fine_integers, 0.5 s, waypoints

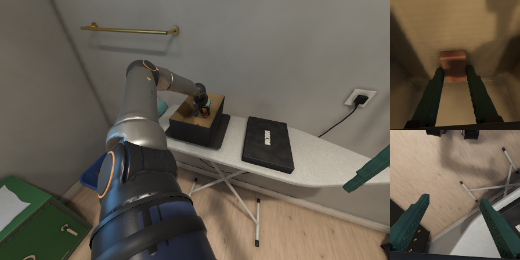R 346 36 1193, 0 0 -100, 0 100 0, 80. L 432 708 925, 39 37 -84, -71 70 -2, 34. Camera 75 77 1402, 32 69 -64, 91 -42 0
34556,3582,119320,9,31409,13,8000,43246,70812,92538,-10057,23890,2698,3402

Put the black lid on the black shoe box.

34575,3620,119314,7,31414,8,8000,43230,70808,92362,-10074,23928,2708,5202
